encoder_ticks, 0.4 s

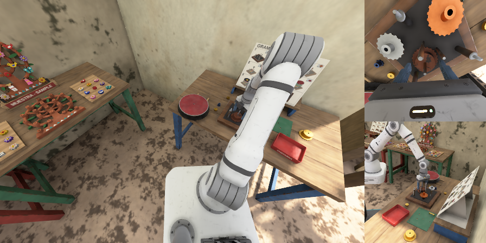R joints 30 38 105 0 37 37, 519 -264 86, 0 0 -100, -92 -40 0, 74. Torso joints 539. Base. Camera -4 147 741, 58 -2 -81, -4 -100 0
2388,2481,3238,2046,2474,2469,74,539,0,0,2048

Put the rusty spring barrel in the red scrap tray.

2387,2511,3240,2045,2444,2470,74,539,0,0,2048
